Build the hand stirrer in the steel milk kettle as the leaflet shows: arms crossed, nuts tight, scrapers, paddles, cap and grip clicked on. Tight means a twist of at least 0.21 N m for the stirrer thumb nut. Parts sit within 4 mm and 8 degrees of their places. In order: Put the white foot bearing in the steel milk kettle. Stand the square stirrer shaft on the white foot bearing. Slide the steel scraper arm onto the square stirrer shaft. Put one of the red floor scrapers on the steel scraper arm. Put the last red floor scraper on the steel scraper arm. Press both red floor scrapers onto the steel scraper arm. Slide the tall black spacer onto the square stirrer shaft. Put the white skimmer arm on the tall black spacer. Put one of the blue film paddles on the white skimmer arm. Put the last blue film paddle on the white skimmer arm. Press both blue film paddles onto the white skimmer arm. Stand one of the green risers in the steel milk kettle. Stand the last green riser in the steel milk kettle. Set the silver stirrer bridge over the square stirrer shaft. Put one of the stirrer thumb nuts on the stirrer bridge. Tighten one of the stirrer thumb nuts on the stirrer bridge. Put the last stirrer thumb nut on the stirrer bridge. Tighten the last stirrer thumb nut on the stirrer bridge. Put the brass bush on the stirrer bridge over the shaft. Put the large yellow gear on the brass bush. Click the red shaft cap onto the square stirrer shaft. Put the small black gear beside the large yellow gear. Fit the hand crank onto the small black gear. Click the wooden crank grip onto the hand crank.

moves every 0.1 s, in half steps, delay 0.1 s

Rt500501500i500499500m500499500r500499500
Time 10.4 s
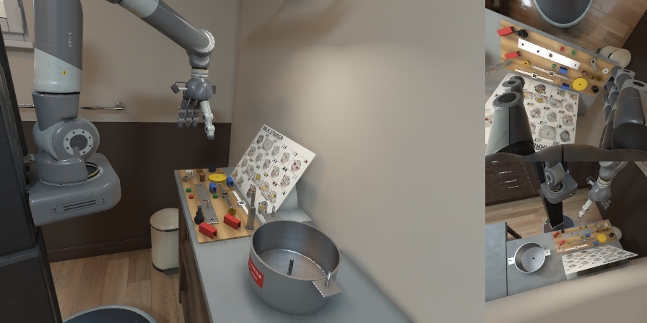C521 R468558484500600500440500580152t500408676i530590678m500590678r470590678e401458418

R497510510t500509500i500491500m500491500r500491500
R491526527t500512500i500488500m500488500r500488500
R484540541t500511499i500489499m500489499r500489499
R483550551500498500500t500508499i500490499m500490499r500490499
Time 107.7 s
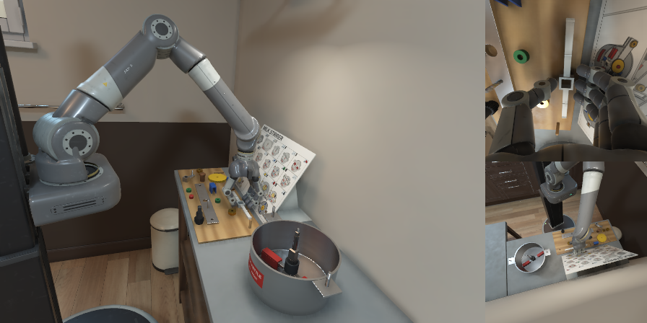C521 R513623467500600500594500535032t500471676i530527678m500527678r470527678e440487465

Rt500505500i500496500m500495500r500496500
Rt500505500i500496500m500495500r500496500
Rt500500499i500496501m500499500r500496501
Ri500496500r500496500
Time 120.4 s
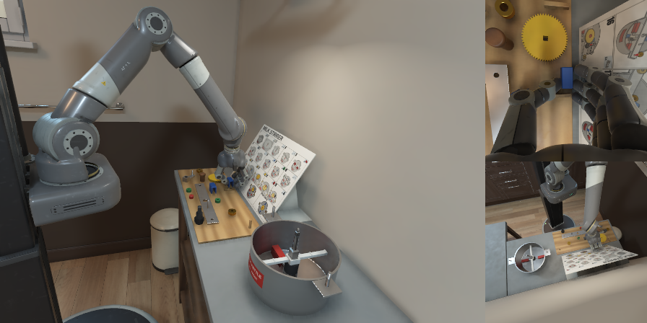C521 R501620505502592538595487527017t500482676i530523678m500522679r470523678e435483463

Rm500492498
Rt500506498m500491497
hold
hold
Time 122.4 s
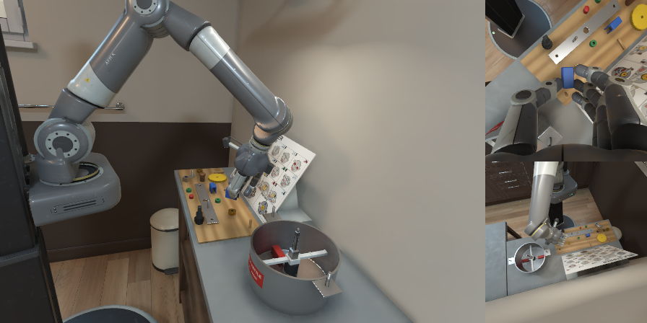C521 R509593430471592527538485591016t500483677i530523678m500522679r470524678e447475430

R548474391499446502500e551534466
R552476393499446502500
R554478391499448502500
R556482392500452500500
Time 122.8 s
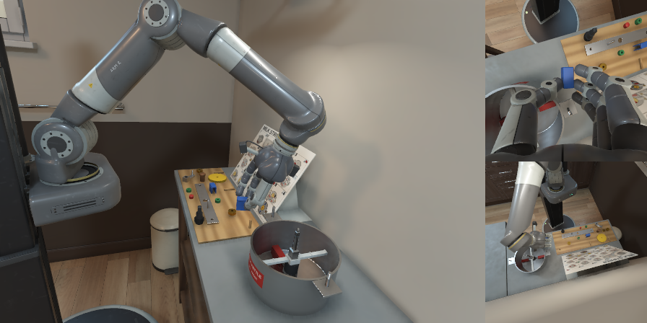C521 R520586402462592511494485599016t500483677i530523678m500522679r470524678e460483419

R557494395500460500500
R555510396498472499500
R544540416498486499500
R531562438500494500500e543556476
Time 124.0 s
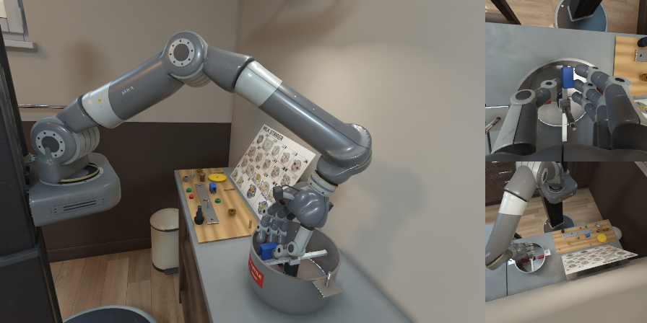C521 R534599376460592502472486595016t500483677i530523678m500522679r470524678e475501408

R496520505499500496500
R497522501
R500520500
R500518500
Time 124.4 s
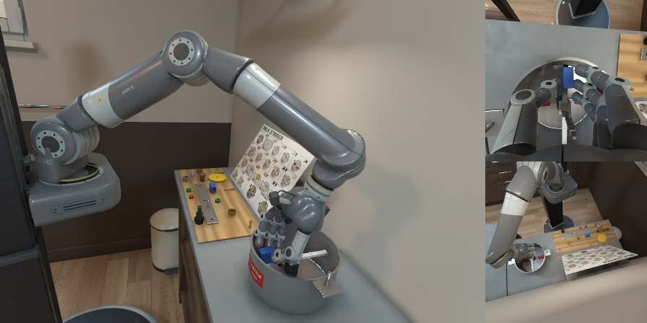C521 R533604376462592502472486595016t500483677i530523678m500522679r470524678e475501408

R500514500
hold
hold
hold
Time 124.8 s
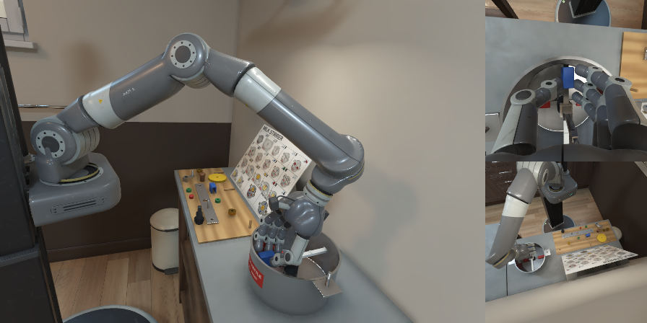C521 R533606376462592502472486595016t500483677i530523678m500522679r470524678e476502408

R500500500
R500502500
R500508500
R500514500
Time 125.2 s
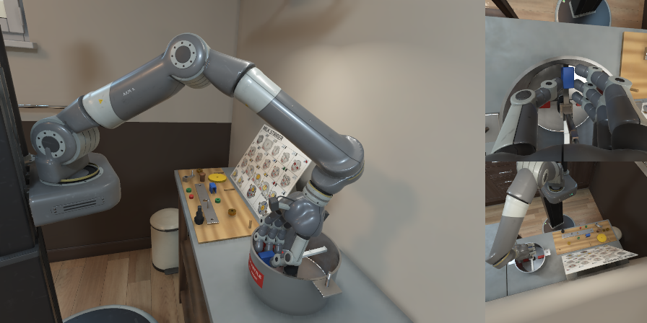C521 R533606376462592502472486595016t500483677i530523678m500522679r470524678e476502408

R502516501
R501514503
hold
hold
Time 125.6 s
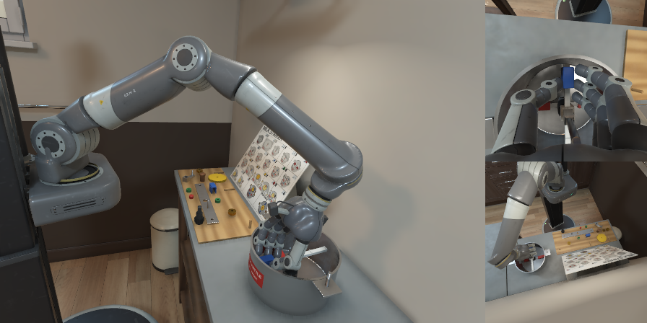C521 R533609376462592502472487595016t500483677i530523678m500522679r470524678e477503408

hold
Rt500503499m500495499
Rt500501500m500499500
Rt500498500i500502500m500502500r500502500
Rt500497500i500503500m500503500r500503500
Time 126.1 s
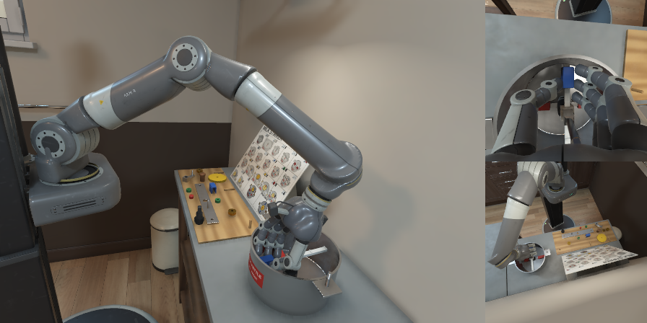C521 R533609376462592502472487595017t500482677i530523678m500523680r470524678e477503408

Rt500496500i500505500m500503500r500505500
Rt500491499m500503499
Rt500493499i500501500m500500499r500501500
Ri500497500m500499499r500497500
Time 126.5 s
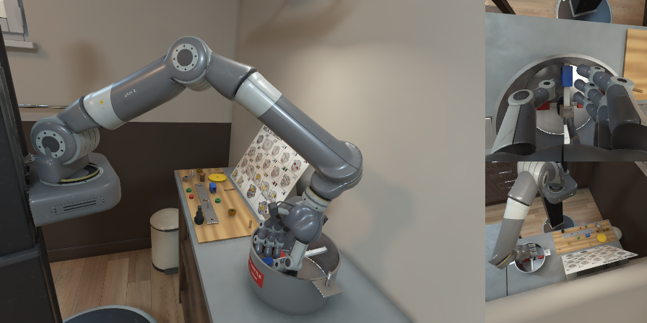C521 R534609377462592502472486595027t500476676i530528678m500526679r470528678e477503408

Rm500498499r500496500
Ri500497500
hold
hold
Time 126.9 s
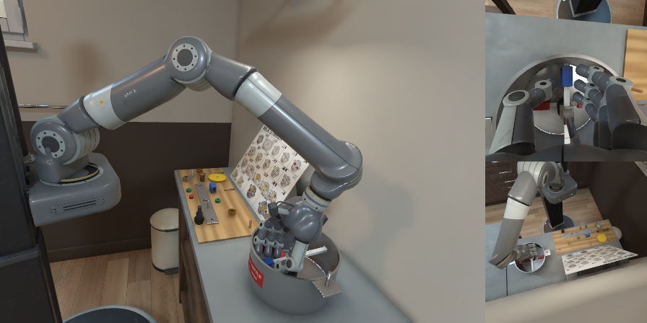C521 R534609376462592502472486595028t500473676i530525678m500525678r470525678e477503408

R500478500
R500454500
R496432507
R489424522499504502500
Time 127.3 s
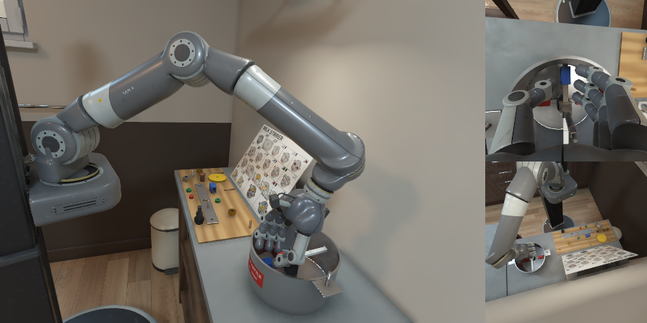C521 R533600377462593502472487595028t500473676i530524678m500525678r470524678e474499409

R476428553499514502500
R463444582499526502500
R455468601500540500500e454448546
R450490608500550500500e453454548
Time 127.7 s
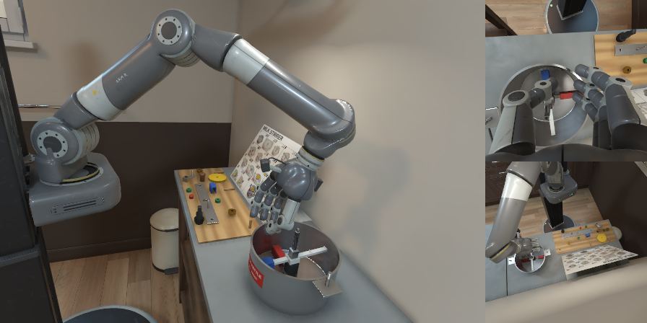C521 R526588393464593509490487599028t500473676i530524678m500525678r470524678e464487416

R449506612501556503500e452460543
R447514611501556503500
R448520609502556501500
R448522609502558501500
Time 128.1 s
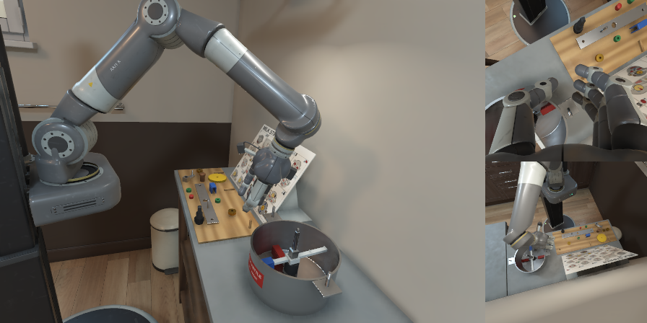C521 R515591418470593523532487594028t500473676i530524678m500525678r470524678e453478425

R450522608500558500500
R450520610500556500500e440468537
R448520609500556500500
R448522609500556500500
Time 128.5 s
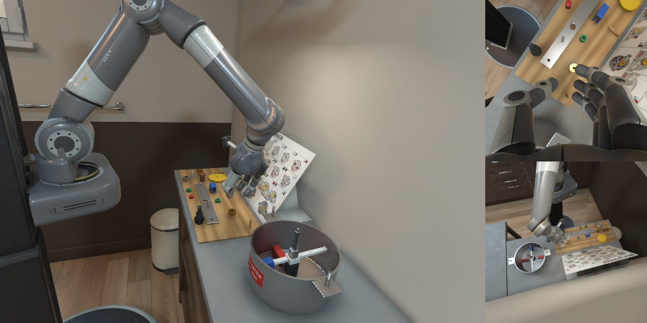C521 R506595440481593533565487575028t500473676i530524678m500525678r470524678e443473431

R448522609500556500500
R448522609501554498500
R447524611503546499500
R450524608503534499500
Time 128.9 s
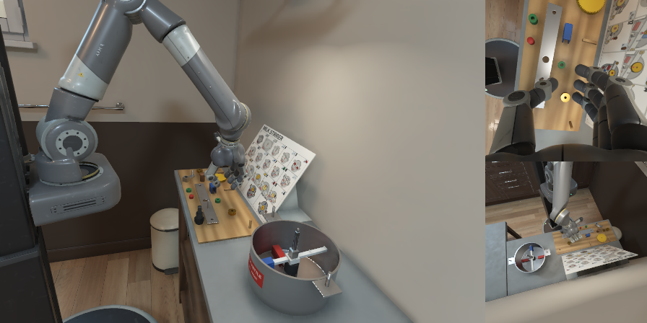C521 R494601468497592538592487538028t500473676i530524678m500525678r470524678e427467438

R455526599500520500500
R461526588500508500500e481508538
R474530561
R486532531
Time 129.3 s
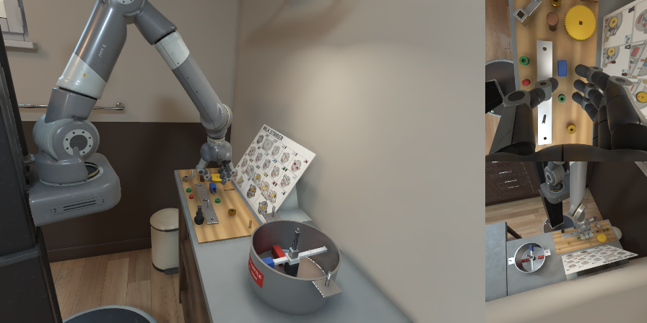C521 R486608487500593537595488529028t500473676i530524678m500525678r470524678e423468446

R497520510
hold
hold
hold
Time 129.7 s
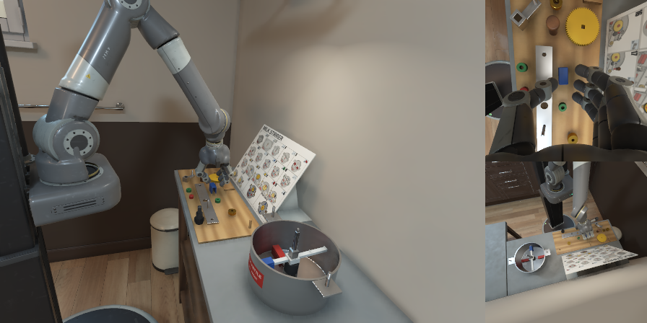C521 R485610488500592538595487530028t500473676i530524678m500525678r470524678e425469447

R500512500500502500500t500501500
R500526500500506500500t500504499i500498500m500498500r500498500
R500532500t500501500i500501500m500499500r500499500
R500530500501502498500i500499500
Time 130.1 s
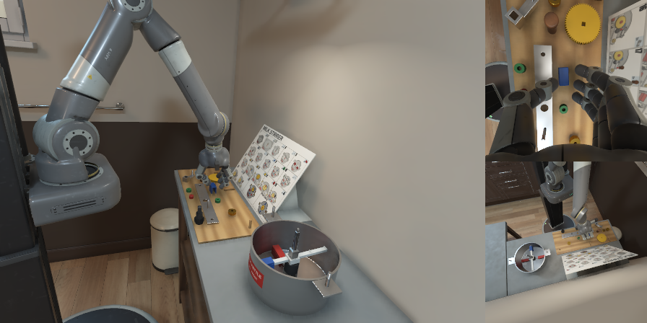C521 R485615488501593538595488527025t500475676i530523678m500524678r470523678e427471449

R500524500
R499520497
R500512500500500500500
hold
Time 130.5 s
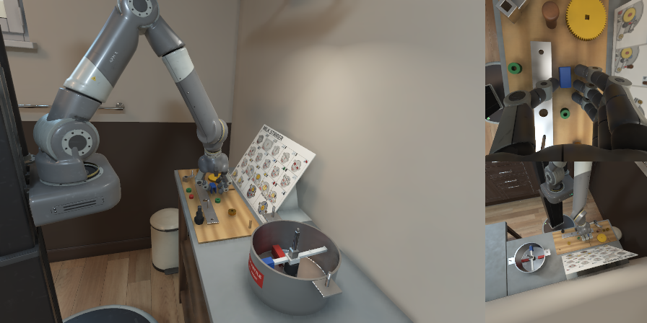C521 R485619488502592538596487527026t500474676i530523678m500524678r470523678e430473451

Ri500501500
hold
Rt500505501m500497501
Rt500506500m500496500
Rt500507500m500495500
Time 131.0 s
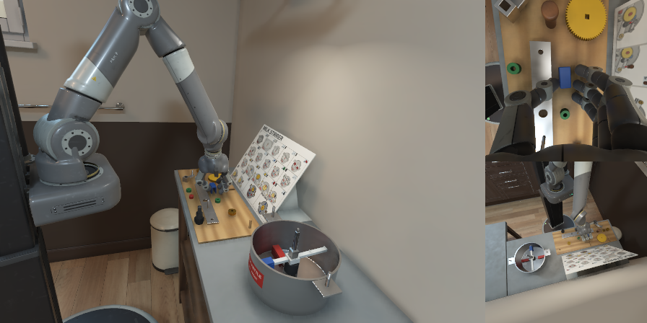C521 R485619488502592538596487526023t500476676i530524678m500522679r470523678e430473451

Rt500508499m500494499
Rt500508499m500494498
Rt500508499
Rt500508498
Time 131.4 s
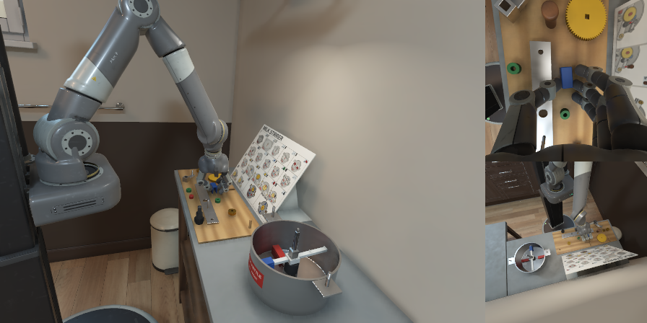C521 R485619488502592538596487526017t500482677i530524678m500522679r470523678e430473451

Rt500509498m500493498
Rt500511497
Rt500512496
hold
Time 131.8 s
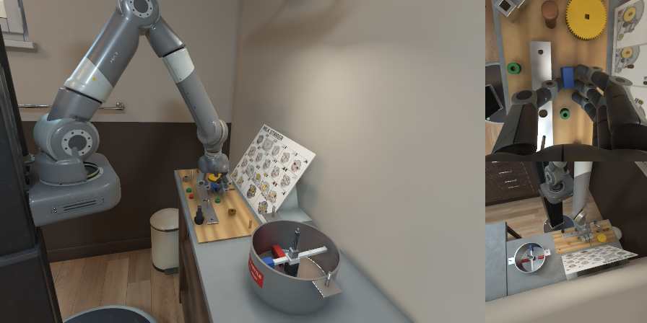C521 R485619488502592538596487526016t500485677i530524678m500524679r470523678e430473451

hold
R501478498
R505456491
R522450471
